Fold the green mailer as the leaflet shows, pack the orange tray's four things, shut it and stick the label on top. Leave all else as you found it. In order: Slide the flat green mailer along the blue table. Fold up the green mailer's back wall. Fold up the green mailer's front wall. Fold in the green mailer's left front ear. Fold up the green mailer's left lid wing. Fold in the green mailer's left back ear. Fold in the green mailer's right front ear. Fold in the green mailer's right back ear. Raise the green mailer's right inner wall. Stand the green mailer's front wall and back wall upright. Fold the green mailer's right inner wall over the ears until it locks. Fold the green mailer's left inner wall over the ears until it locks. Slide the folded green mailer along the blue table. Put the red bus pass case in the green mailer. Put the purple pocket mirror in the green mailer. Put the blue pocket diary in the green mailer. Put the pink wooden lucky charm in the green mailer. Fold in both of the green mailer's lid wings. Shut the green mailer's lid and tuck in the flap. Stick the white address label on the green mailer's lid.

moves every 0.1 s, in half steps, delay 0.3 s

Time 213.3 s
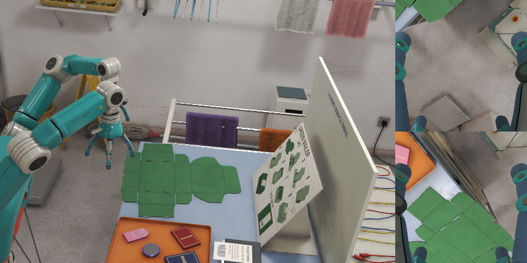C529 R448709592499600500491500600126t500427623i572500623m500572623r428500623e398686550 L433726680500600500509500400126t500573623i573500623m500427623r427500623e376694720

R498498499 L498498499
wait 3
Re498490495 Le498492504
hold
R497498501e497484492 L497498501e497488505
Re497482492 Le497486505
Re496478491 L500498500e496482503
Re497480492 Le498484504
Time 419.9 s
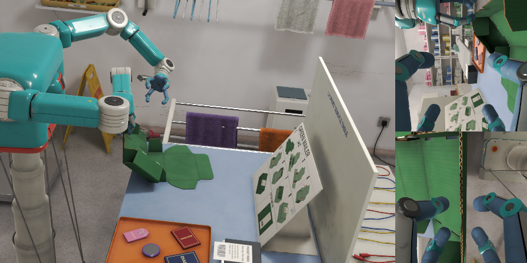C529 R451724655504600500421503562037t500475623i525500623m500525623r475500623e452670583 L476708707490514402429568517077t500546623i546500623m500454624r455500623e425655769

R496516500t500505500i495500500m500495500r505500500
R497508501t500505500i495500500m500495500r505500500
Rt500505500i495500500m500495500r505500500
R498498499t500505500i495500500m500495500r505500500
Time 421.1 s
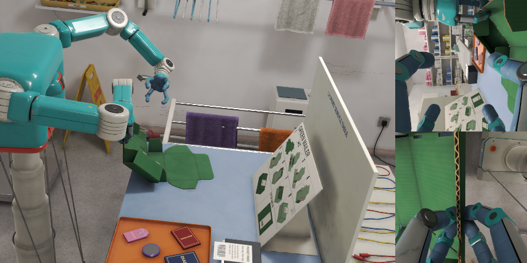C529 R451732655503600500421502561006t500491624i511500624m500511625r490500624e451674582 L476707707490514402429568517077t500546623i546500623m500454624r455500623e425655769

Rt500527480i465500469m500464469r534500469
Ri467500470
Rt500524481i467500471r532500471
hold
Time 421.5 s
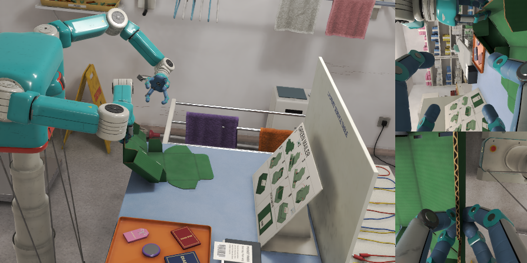C529 R451732655503600500421502561002t500493623i508500623m500508623r493500622e451674582 L476707707490514402429568517077t500546623i546500623m500454624r455500623e425655769

R498498499
R500500496500502500500
R504504488499504502500
R508510479498508504500
R509518473498510504500
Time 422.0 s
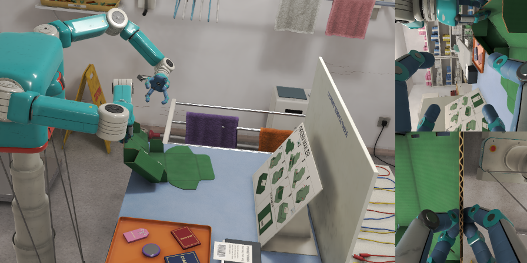C529 R451732655503600500422502562001t500494623i508500622m500508623r493500622e451674582 L476707707490514402429568517077t500546623i546500623m500454624r455500623e425655769

R508524471501510503500
R505530473499510502500
R499534475500508500500 L500500496500498500500
R496536478500508500500 L501504489499496502500
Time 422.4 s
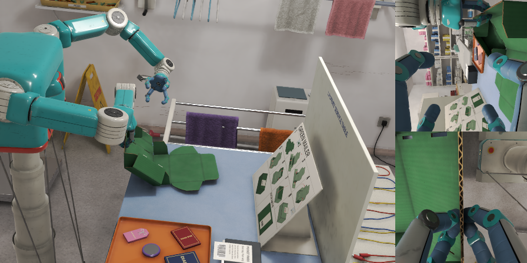C529 R453736650500600500425500567001t500494622i508500622m500508623r493500622e451677577 L476707707490514402429568517077t500546623i546500623m500454624r455500623e425655769

R493538483500506500500 L507516472500492504500
R492538489 L515528456499486506500
R493538492498502499500 L524538440500482509500
R494536495 L528544431499478511500e525530472
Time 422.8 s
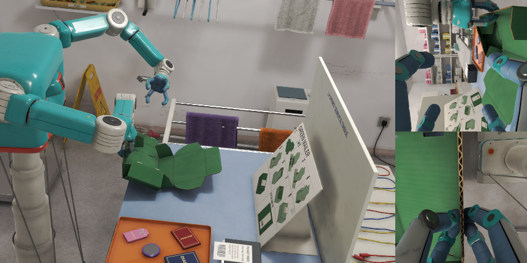C529 R453744645500600500429500571001t500494622i508500622m500508623r493500622e450681573 L477709704492514401427567515077t500546623i546500623m500454624r455500623e426656769

R495528497500502500500 L530546423498476513500e526534466
R496520498 L530544423499474511500
R497510501 L529542425499476511500
R497502501 L527536433499478511500
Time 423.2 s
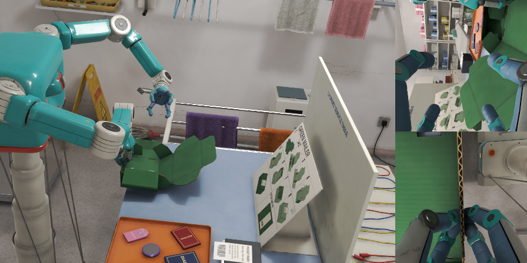C529 R452752644501600500430501572001t500494622i508500622m500508623r493500622e448685573 L484719689506513401421561503077t500546623i546500623m500454624r455500623e430663763

L520528447501484507500
L513518466500488504500
L505506485
L500500496
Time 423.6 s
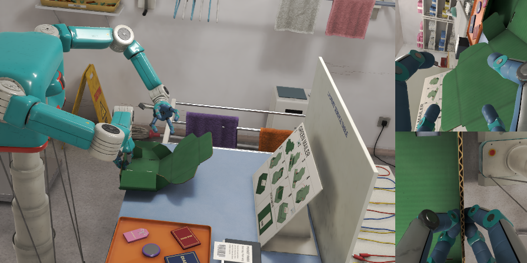C529 R452754644501600500430500572001t500494622i508500622m500508623r493500622e448687573 L490727675520513403417555490077t500546623i546500623m500454624r455500623e434671757

hold
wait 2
R500498500499500502500 L496502494501500498500
R503498499 L498510486502502496500
R505498498500502504500 L498520472502504492500
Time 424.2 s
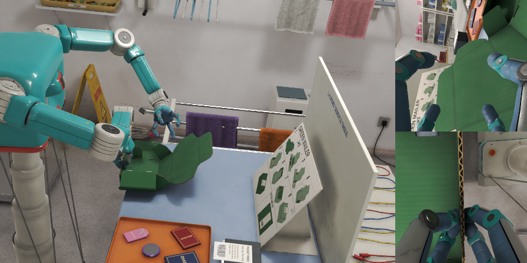C529 R452754644501600500430500572001t500494622i508500622m500508623r493500622e448687573 L491728673523513404417554487077t500546623i546500623m500454624r455500623e434672756

R509498500499504506500 L498528463503504490500
R509498500499502506500 L495534466502502492500
R507500499500502504500 L490532475501502494500
R505502498 L485524486
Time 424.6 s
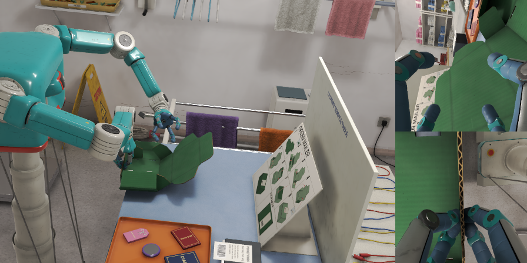C529 R453754644498600500431499573001t500494622i508500622m500508623r493500622e448687573 L491733668522513403419558490077t500546623i546500623m500454624r455500623e436677752

R503502499 L480516495501502498500
R501504498499500502500 L477508502502506501500
L473502504501512503500
L469500504501516503500
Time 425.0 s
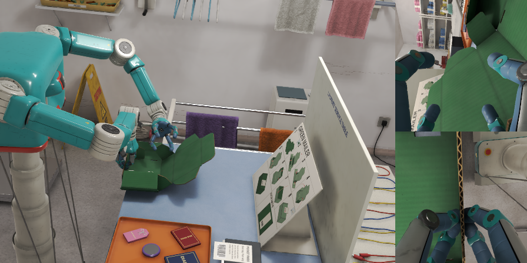C529 R454754644496600500432497573001t500494622i508500622m500508623r493500622e448687573 L488738664521513403421560491077t500546623i546500623m500454624r455500623e436682749

L466500505500518504500r497500500
L463502506500520504500r496500500
L463506506498520504500r495500500
L464508504498516504500r494500500
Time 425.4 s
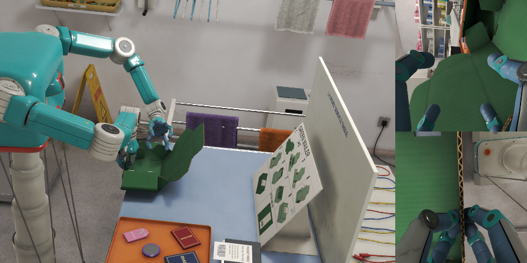C529 R454754644495600500432497573001t500494622i508500622m500508623r493500622e448687573 L483738665511514402420561500077t500546623i546500623m500454624r458500623e436679750

L467510503500512504500r493500500
L474512503501508503500r491500500
L483510503
L490508502r490500500
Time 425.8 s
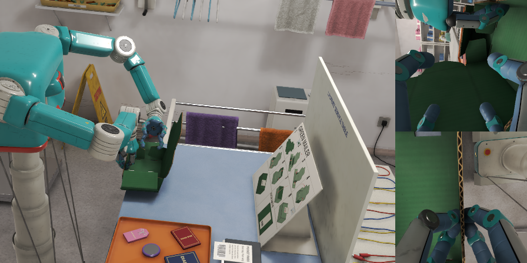C529 R454754644495600500432497573001t500494622i508500622m500508623r493500622e448687573 L476738666499514401421560509078t500546623i546500623m500454624r459500623e436678750

Lr490500499
Lr489500499
Lr489500499
Lr488500499
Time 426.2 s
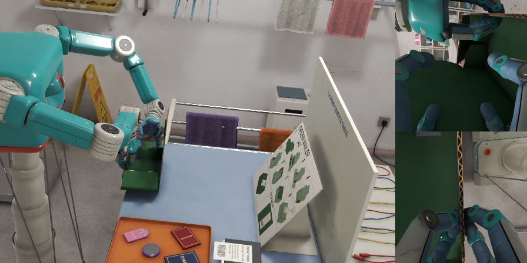C529 R454754644495600500432497573001t500494622i508500622m500508623r493500622e448687573 L473739666498514401421561511078t500546623i546500623m500454624r458500624e436678750

L499508502499500502500
L497508501500500500500r488500498
L495510502499500497500r487500498
L495510502498500495500r487500498
L495512502499498493500r487500498
L495514502499498493500r487500498
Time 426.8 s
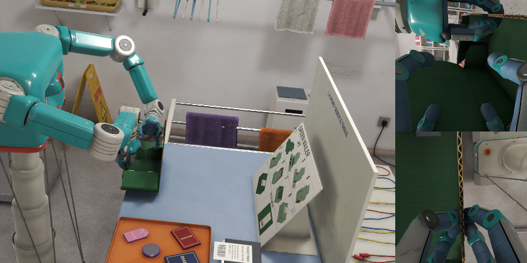C529 R454754644495600500432497573001t500494622i508500622m500508623r493500622e448687573 L473739666498514401423563510078t500546623i546500623m500454624r456500623e436678751

L494516504501500494500
L494516504500500496500
L496516503499500497500r486500499
R501502498 L496516503498500499500
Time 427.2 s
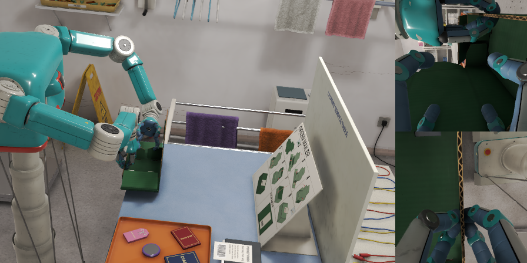C529 R454754644495600500432497573001t500494622i508500622m500508623r493500622e448687573 L472739666500514401428569510078t500546623i546500623m500454624r456500623e435679752

L496518503500500500500r486500499
L498520504
L498522504501500503500t500504500
L498522504499500502500
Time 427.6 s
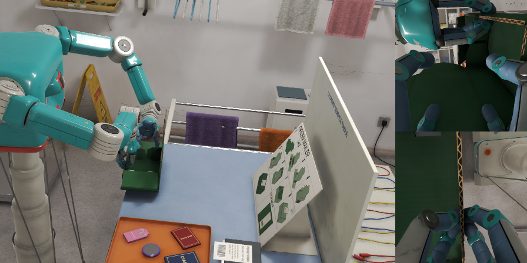C529 R454754644495600500432497573001t500494622i508500622m500508623r493500622e448687573 L471740665500514401431572510075t500543623i546500623m500454624r455500623e434680753

Lt500505500
R498502499 Lt500506500r486500498
Lt500507500
Lt500508500
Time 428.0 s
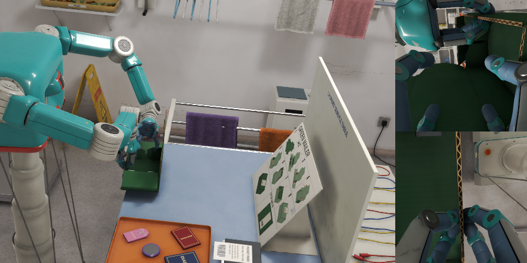C529 R454754644495600500432497573001t500494622i507500622m500508623r493500622e448687573 L471740665500514401432572510074t500542623i546500623m500454624r455500623e434680753

R502498501500500500500
Lt500509500
hold
Lt500509500
Rt500521485i471500476m500470476r529500477 Lt500509499
Rt500509495i486500492m500486492r513500492 Lt500509499
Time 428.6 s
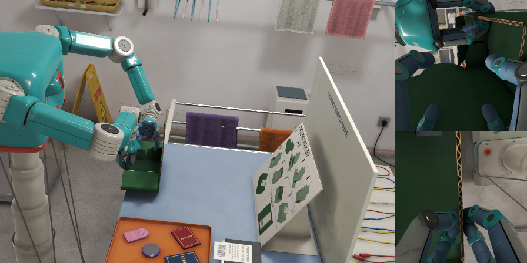C529 R454754644495600500432497573001t500494622i507500622m500508623r493500622e448687574 L471740665500514401432572510076t500544623i546500623m500454624r455500623e434680753

Rt500499500i501500500m500501500r499500500 Lt500509499
Rt500498500i502500500m500502500r498500500 Lt500509499
R500500500t500497500i503500500m500503500r497500500
Rt500497499i503500499m500503499r497500499 Lt500509499r486500498
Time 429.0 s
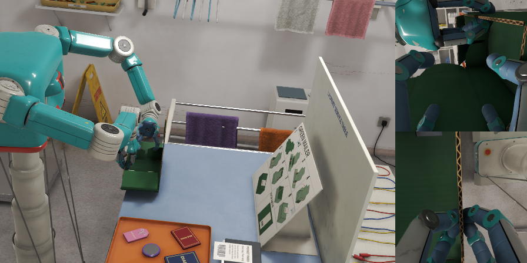C529 R454754644495600500432497573002t500493623i508500623m500508623r493500622e448687574 L472740665500514401432572510077t500545623i546500623m500454624r455500623e434680753

Rt500489500i511500500m500511500r489500500
Rt500478499i521500500m500521499r478500500 Lr486500498
Rt500472499i526500500m500527499r472500500
Rt500478500i522500500m500522500r477500500
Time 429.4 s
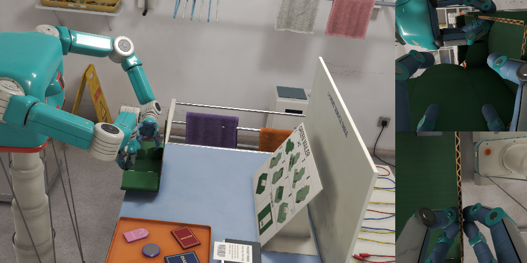C529 R454754644495600500432497573009t500489623i511500622m500511623r490500622e448687574 L472740665500514401432572510077t500545623i546500623m500454624r454500623e434680752

Rt500489500r486500500
Rt500497501r494500501
hold
hold
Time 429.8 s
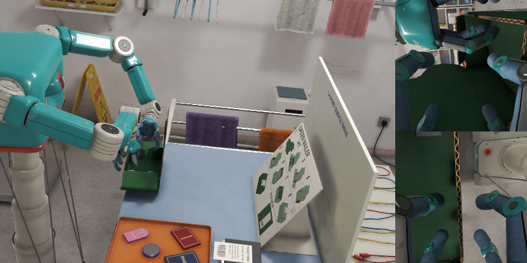C529 R454754644495600500432497573061t500462622i536500623m500536623r464500623e448687574 L472740665500514401432572510077t500546623i546500623m500454624r454500623e434680752

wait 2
Lt500509500
hold
R498498499
R498486499 L493524505
R498472499 L491524504
R500458496503500499500 Lt500508499
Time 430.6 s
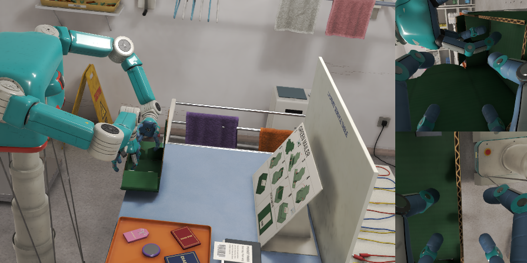C529 R454754644495600500432497573066t500461623i540500623m500540623r460500623e448687573 L472740665500514401432572510078t500546623i546500623m500454624r454500623e435680752

R502448487507500499500
R508444466516500499500 L491524504r487500498
R513448444524498497500
R518452424531498496500 L491524504
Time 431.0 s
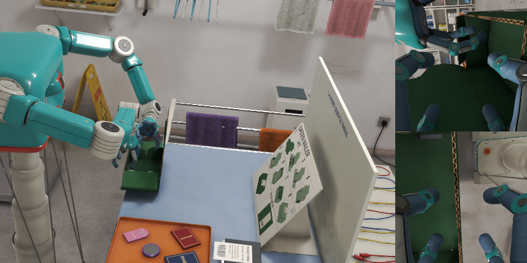C529 R454746643496600502432496573066t500461623i540500623m500540623r460500623e449683570 L472740665500514401432573510077t500546623i546500623m500454624r454500623e434680753

R520454416538498495500
R522466417542498497500
R524482422544498498500
R527502429547498497500 Lt500510499
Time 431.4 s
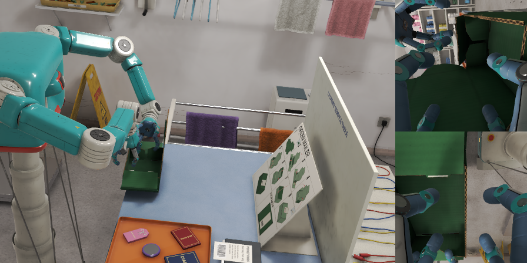C529 R458735628499597525431481570066t500461623i540500623m500540623r460500623e442679545 L472740665500514401432573510077t500545623i546500623m500454624r454500623e434680753

R530518432550498498500
R531528435552498499500 Lr488500499
R530534441550500498500
R528538454541500498500
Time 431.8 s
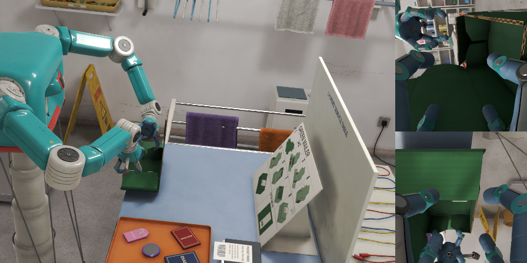C529 R463734614499582557429460558066t500461623i540500623m500540623r460500623e425683523 L471740665500514401432573510077t500545623i546500623m500454624r454500623e434680753

R522542471532500498500 Lr489500499
R515544492521500499500 Lt500511499r490500498
R509544509
R506536514 Lr490500498
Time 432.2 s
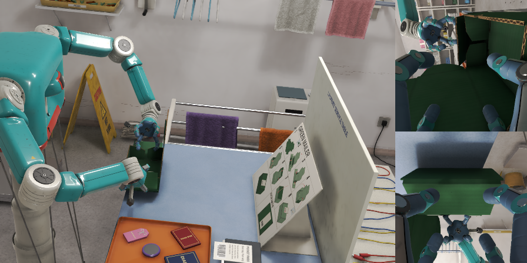C529 R469742604500561579429444543066t500461623i540500623m500540623r460500623e413694518 L471740665500514401432573510077t500545623i546500623m500454624r453500624e434680753

R505524512
R504512506e505504507
R501504503e504498502
R500500500500500500500e503498499
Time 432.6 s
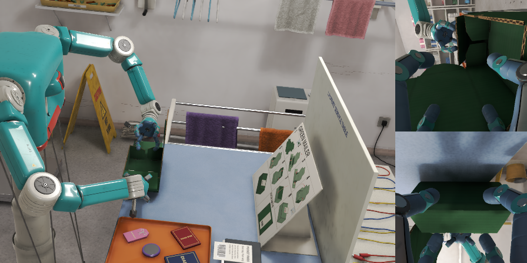C529 R471750606500558582429442541066t500461623i540500623m500540623r460500623e413701522 L472740665500514401432572510077t500545623i546500623m500454624r454500623e434680753

hold
hold
Lt500511499
hold
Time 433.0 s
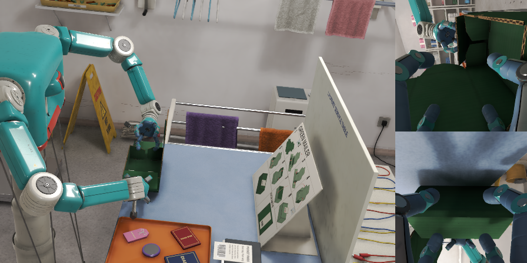C529 R471750606500558582429442541066t500461623i540500623m500540623r460500623e414701522 L472740665500514401432572510077t500545623i546500623m500454624r454500623e434680753

R502498501
R504498502 Lt500512499
hold
Lr490500499
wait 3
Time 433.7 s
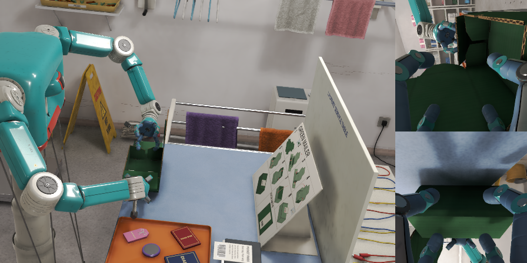C529 R471750606500558582429442541066t500461623i540500623m500540623r460500623e414701522 L472740665500514401432572510077t500546623i546500623m500454624r454500623e434680753

L491524504500500504500
L491524504499500506500t500512498
L489524504498500508500
L489524504500498509500
L489524504500498509500
L491524504498500508500
Lt500511499
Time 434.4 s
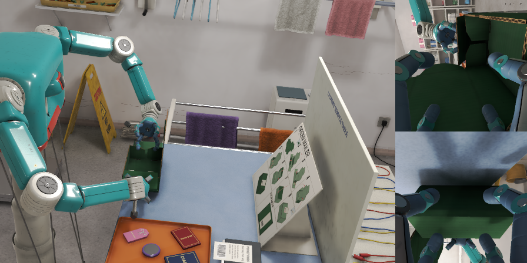C529 R471750606500558582429442541066t500461623i540500623m500540623r460500623e414701522 L471740665500514401430571510078t500546623i546500623m500454624r454500623e435679753

hold
hold
R500498504 Lt500510500
R499500511
R499498520 Lt500509500
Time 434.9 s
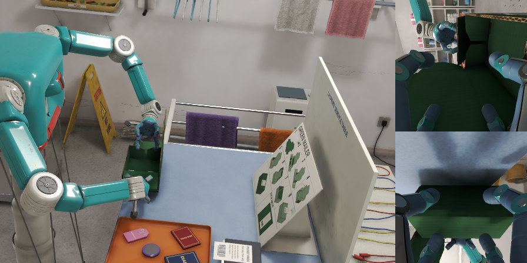C529 R471750606500558582429442541066t500461623i540500623m500540623r460500623e414701522 L471739665500514401429569510079t500547622i546500623m500454624r455500623e435679752

R498496526
R498490530
R498484530 Lt500508500r489500499
R501480534
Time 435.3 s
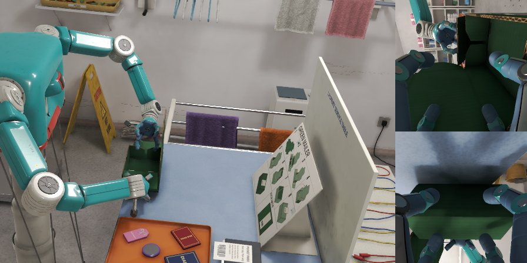C529 R471750610500558582429442541066t500461623i540500623m500540623r460500623e415701523 L471739665500514401429569510079t500547623i546500623m500454624r455500623e435679752

R502480537 L491524504t500508499
R501488534493500501500 Lt500508499
R503496530485500499500t500499500 Lt500508499
R501504525476500499500e538466517 Lt500508499r488500498
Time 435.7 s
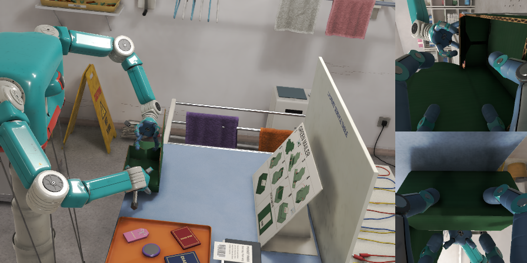C529 R470747617500558582429442541066t500461623i540500623m500540623r460500623e418701525 L471740665500514401429569510078t500547624i546500623m500454624r455500623e435679752

R502508519468500502500i499500501
R502510514463500502500
R501510512464500500500 Lt500509499
R502506510471500499500
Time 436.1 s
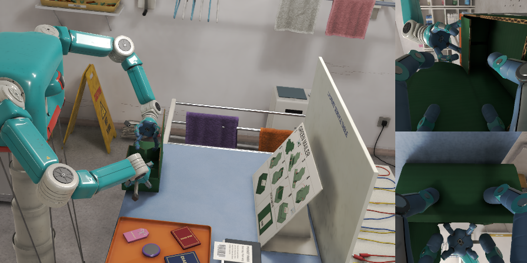C529 R470748622500571570429450550066t500460623i540500623m500540623r460500623e426694529 L471740665500514401429569510077t500545623i546500623m500454624r455500623e435679752

R502504505479500501500
hold
R502500501t500501500 Lr487500499
Lt500510499
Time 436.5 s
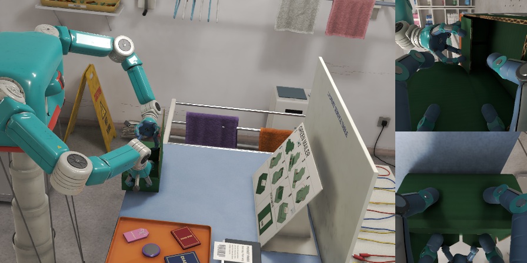C529 R470750623500584554429462560067t500460623i540500624m500540623r460500623e433689534 L471740665500514401429569510077t500545623i546500623m500454624r455500623e435679752

Lr486500499
R502500501498502499500 Lr487500498
R501500503494500499500 Lr487500498
R500502504488500501500
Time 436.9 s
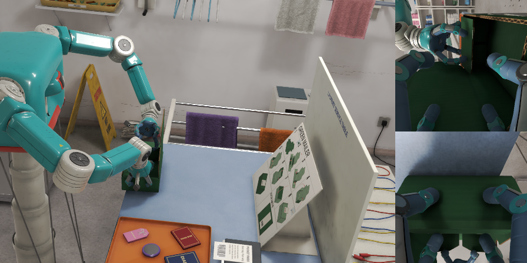C529 R470750623500585553429463560066t500460623i540500624m500540623r460500623e433689535 L471740665500514401429569510077t500545623i546500623m500454624r455500624e435679752

R502504505477500502500 Lt500510499
R501508507468500502500i499500499
R503508508462500499500
R503510508460500500500m500496501r505500500
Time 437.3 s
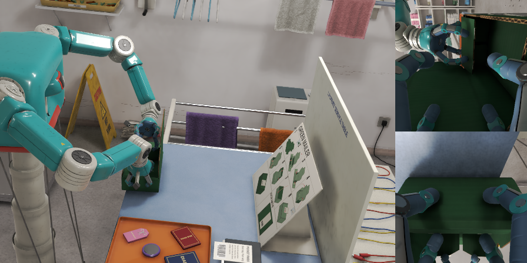C529 R470751623500590544429469563066t500460623i540500624m500540623r460500623e436687538 L471740665500514401429569510077t500545623i546500623m500454624r454500623e435679752

R502514505460500500500m500488500r512500500
R500516504462502501500 Lt500511499
R499516502468502502500m500491500r500500499
R500512500477500502500t500507499i491500499m500495498r507500497e517492542
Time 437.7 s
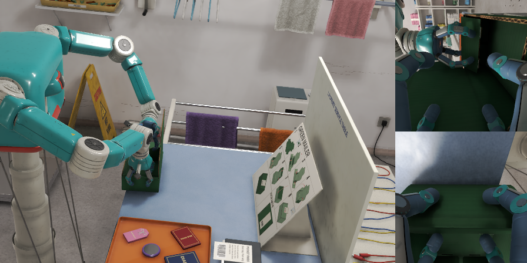C529 R470753625501598518429488569065t500461623i539500623m500539623r462500624e443684550 L471740665500514401429569510077t500545623i546500623m500454624r454500623e435679752

R501510498487500500500
R501510498
R502510496
R500508496r501500500
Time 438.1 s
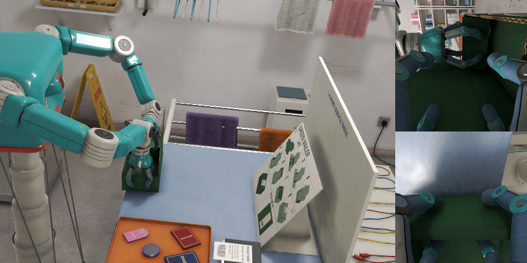C529 R470756624500600500430500571052t500465623i534500622m500531622r469500622e447682558 L471740665500514401428569510078t500546623i546500623m500454624r454500623e435679752

hold
R501502498
R502500496r501500500
hold
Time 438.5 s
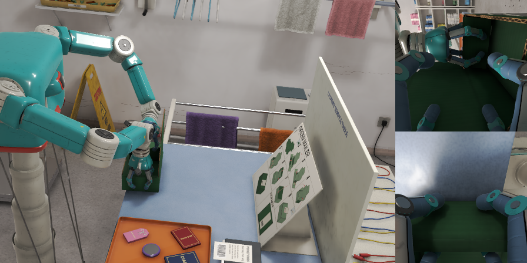C529 R470758624501600500430501571049t500467622i530500622m500530622r471500621e446683558 L471740665500514401428569510078t500546623i546500623m500454624r454500623e435679752

R502498496t500506499i493500499m500494499r507500499 Lr487500497
R502498496t500507499i492500499m500492499r509500499
R500498496t500508499i491500498m500491498r510500498
Rt500507498i491500497m500490497r511500497
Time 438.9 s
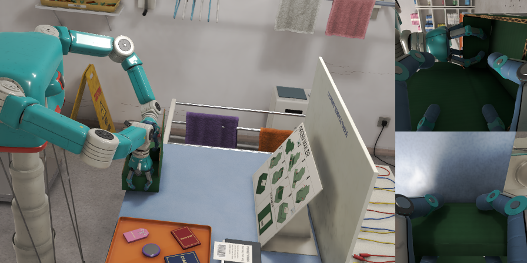C529 R470758623501600500430500571048t500468622i529500622m500529621r471500621e446683558 L471740665500514401428569510078t500546623i546500623m500454624r455500623e435679752

Rt500508498i491500497m500489497r512500496
R502500496t500508498i491500497m500489497r512500496 Lr486500499
Rt500507498i492500498m500490497r511500496
Rt500506498i492500497m500490496r511500496
